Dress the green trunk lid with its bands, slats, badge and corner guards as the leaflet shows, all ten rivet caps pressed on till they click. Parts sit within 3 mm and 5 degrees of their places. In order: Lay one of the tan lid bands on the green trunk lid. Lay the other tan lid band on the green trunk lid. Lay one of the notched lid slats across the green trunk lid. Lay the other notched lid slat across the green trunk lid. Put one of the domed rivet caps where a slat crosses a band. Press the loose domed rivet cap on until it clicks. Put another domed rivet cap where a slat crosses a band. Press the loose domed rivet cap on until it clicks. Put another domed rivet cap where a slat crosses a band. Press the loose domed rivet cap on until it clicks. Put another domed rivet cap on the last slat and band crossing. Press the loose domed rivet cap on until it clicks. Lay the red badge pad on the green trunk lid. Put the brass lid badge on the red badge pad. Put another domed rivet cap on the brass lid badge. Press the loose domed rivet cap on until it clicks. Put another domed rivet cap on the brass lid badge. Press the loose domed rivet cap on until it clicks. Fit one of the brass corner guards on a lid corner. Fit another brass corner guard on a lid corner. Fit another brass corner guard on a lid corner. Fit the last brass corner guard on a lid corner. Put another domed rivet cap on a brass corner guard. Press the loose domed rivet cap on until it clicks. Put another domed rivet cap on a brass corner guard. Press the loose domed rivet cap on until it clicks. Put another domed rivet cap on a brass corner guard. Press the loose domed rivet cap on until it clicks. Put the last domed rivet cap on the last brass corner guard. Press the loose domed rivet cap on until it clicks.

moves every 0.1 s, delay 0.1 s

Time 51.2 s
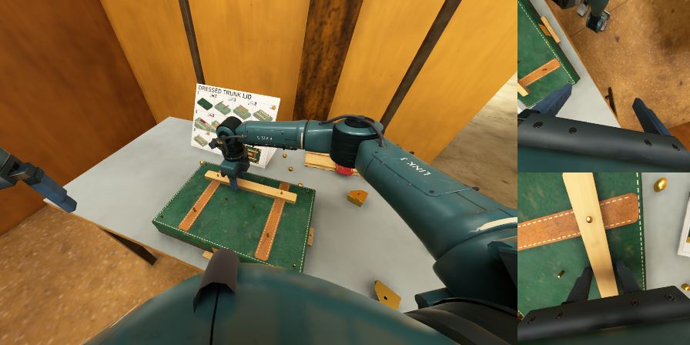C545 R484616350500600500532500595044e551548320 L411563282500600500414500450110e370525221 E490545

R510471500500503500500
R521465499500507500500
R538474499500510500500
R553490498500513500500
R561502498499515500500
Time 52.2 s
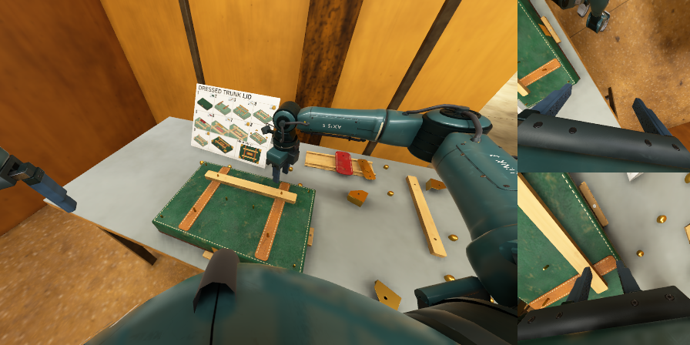C545 R524606349500600500565500576044e590542315 L411563282500600500414500450110e371525220 E490545

R559508497500519500500e541499474
R560509497500520499500e538501472
R559508498500520499500
R559507498500520500500
R560508497500520500500
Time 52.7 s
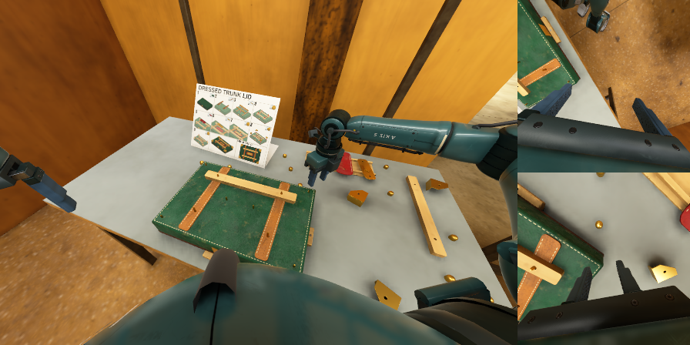C545 R552609348500600500586500551044e612542301 L411563282500600500414500450110e370525221 E490545

R560508497500520500500
R560508498500520499500
R559508497499520499500
R560508497500520500500
R560508497500519500500
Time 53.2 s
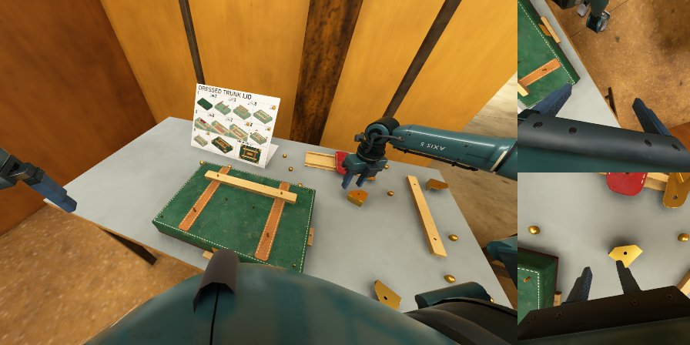C545 R586614348500600500599500514044e625542286 L411563282500600500414500450110e370525221 E490545

R562508497500518500500
R561508498500517499500
R561508497500516499500
R560508497500515499500
R561508497500514500500
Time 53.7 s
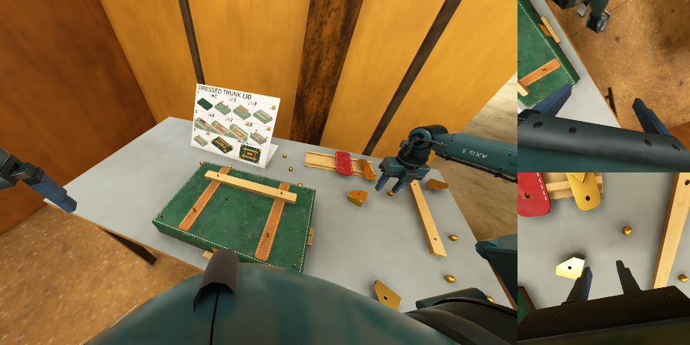C545 R618618347500600500598500482044e630542276 L411563282500600500414500450110e370525221 E490545

R561508498501513500500
R555507498501508500500e498501507
R547505498500503499500
R534503500
R521503499
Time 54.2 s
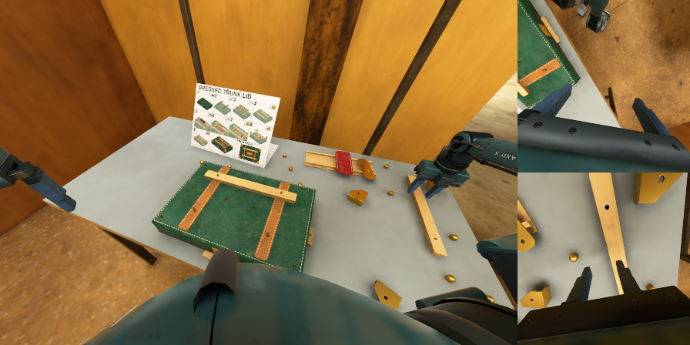C545 R645622346499600500593501464044e629542278 L411562282500600500414500450110e370525221 E490545

R511502500
R505500500
hold
R500500500
hold
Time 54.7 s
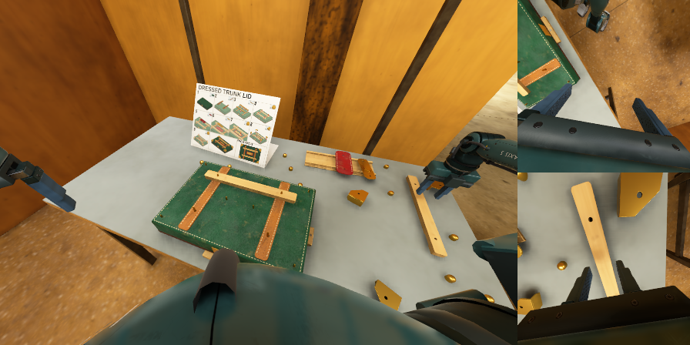C545 R654623346500600500593500464044e628544280 L411562282500600500414500450110e371525221 E490545

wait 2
R500506501501499500500
R500512502501498500500
R499519502501498501500
R500522501500498500500
R500519500500499500500
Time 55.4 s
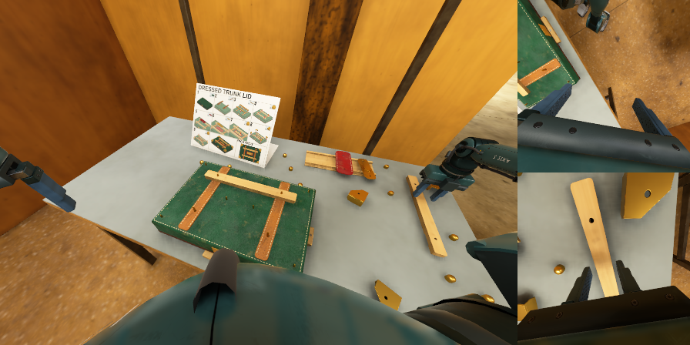C545 R654628347499600501594501467044e627545281 L411562282500600500414500450110e371525221 E490545

R500513501
R500506500
hold
hold
R500500500500500500460
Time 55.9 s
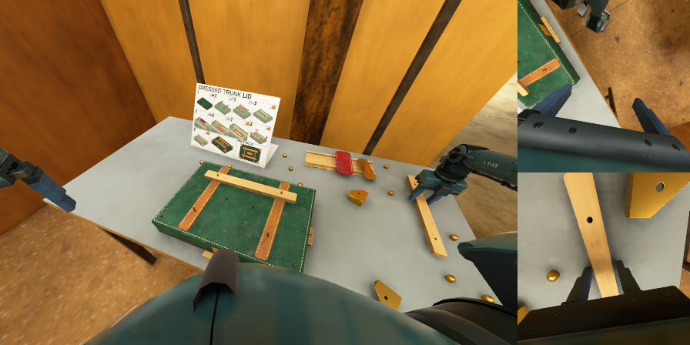C545 R654633347500600501594501467044e625548283 L411562282500600500414500450110e371525221 E490545

R500500500500500500460
R500500500500500500460
R500500500500500500466
hold
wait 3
R499492500
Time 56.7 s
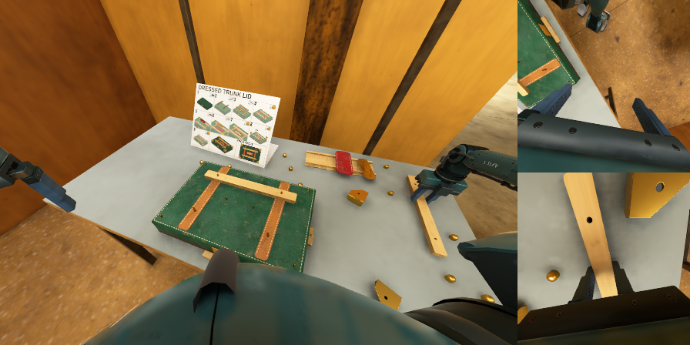C545 R654633347500600501594501467031e625548283 L411562282500600500414500450110e370525221 E490545

R497484500500499500500
R487471498500496500500
R475463496499493500500
R461464493499490500500
R450471492499488501500
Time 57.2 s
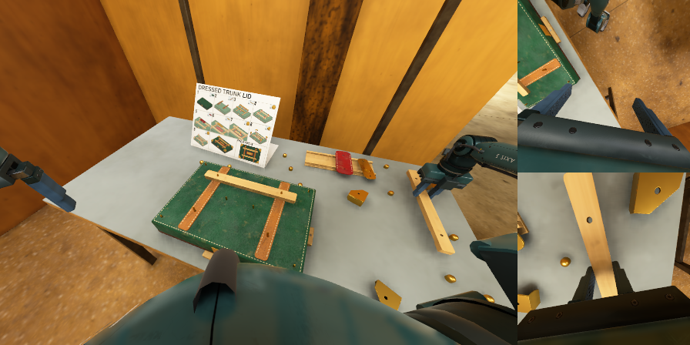C546 R650625346500600501596500471031e630543277 L411562282500600500414500450110e370525221 E490545

R442480491500486501500
R440487491499485501500
R438492491499485501500
R438494491499484501500
R437495490500483500500
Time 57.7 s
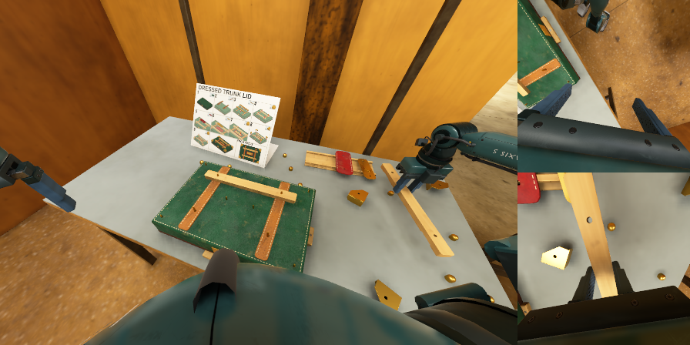C545 R620612341500600500600500497031e633539269 L411562282500600500414500450110e370525221 E490545

R438495490500482500500
R439495491499482500500e494499517
R439494491499482501500e491499522
R439494491499482501500e489500525
R440495490499482500500
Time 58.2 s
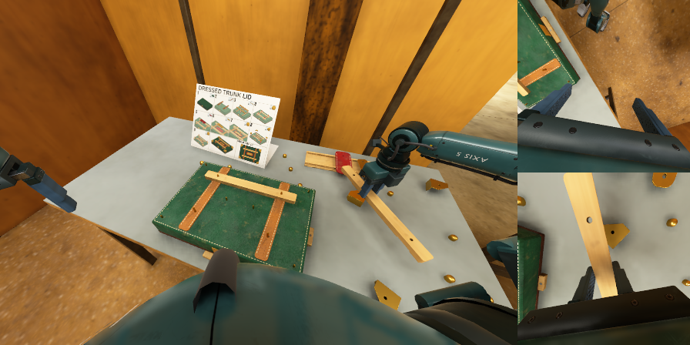C545 R588610335500600501596500528031e630540275 L411563282500600500414500450110e370525221 E490545

R439495491500481500500
R440494491500481500500
R439494491499481501500
R439494491499482501500e469501538
R438495491500482500500e464501539
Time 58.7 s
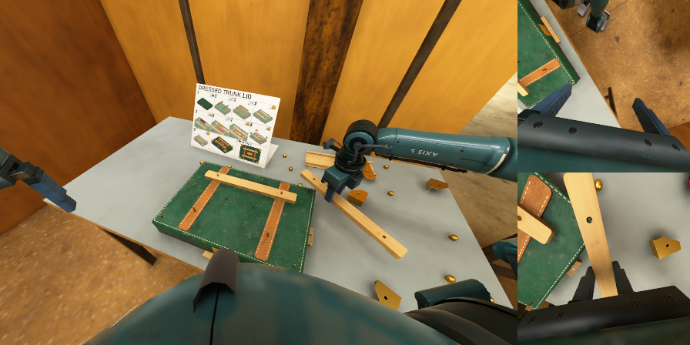C545 R557607330500600500581500558031e621541292 L411562282500600500414500450110e370525221 E490545

R440494491500483500500e460501537
R438494490500483500500e455502536
R439494491500484500500e452499533
R439495491500484500500
R439494491500485500500
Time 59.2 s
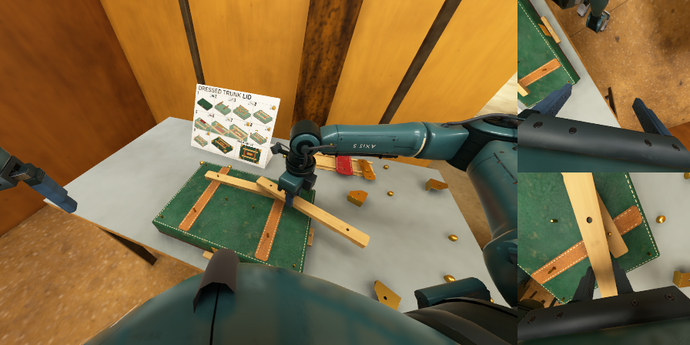C545 R525604324500600500559500580031e598542311 L411563282500600500414500450110e370525220 E490545

R438494490500486501500
R437494490500486501500
R438496490500488500500
R438498491500490500500
R445502492
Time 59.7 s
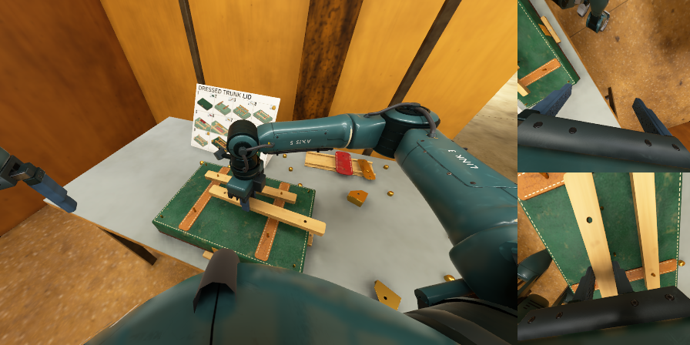C545 R493602319501600500537500593031e567543321 L411563282500600500414500450110e370525221 E490545

R454505493501498501500
R470508495
R483509497
R493508499
R497504500
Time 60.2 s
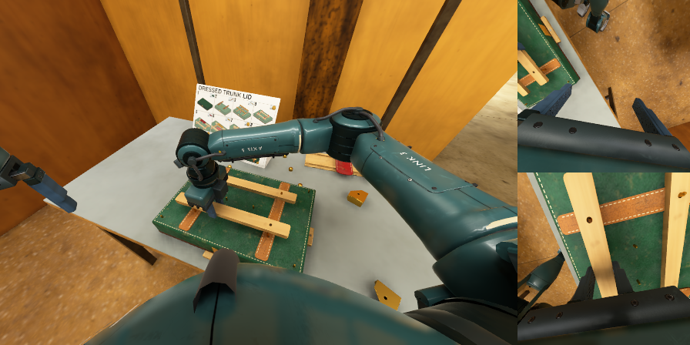C545 R472605315500600500532500595031e547545320 L411563282500600500414500450110e371525221 E490545

hold
R500500500
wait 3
R501501500
R501503500
R500505499499500500500
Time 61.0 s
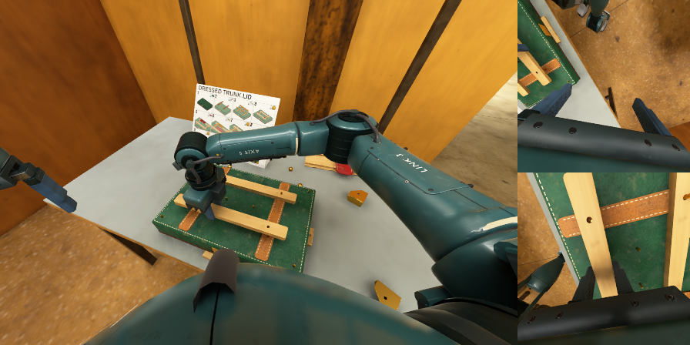C545 R471606315500600500533500595031e546545319 L411563282500600500414500450110e370525221 E490545

R500505499
R500505500
R500506500
R500506500
R500505500
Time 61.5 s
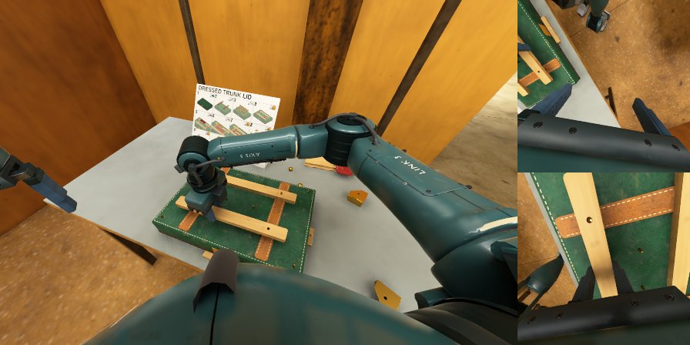C545 R471609315500600499533501595031e546547319 L411563282500600500414500450110e370525221 E490545

R500505500
R500506500
R500506500
R500505500
R500505500
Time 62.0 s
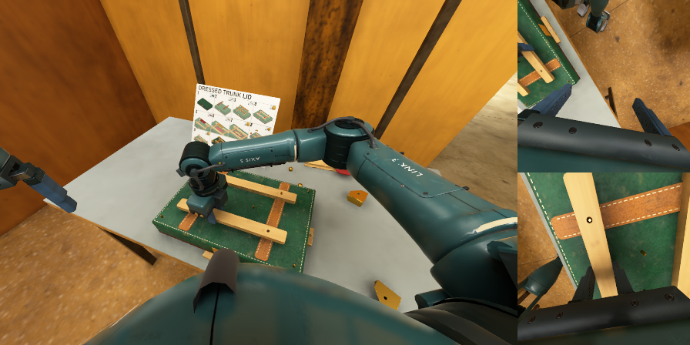C545 R471612315500600499533501594031e546549319 L411563282500600500414500450110e370525220 E490545

R500505500
R500506499
R500506499
R500504500
hold
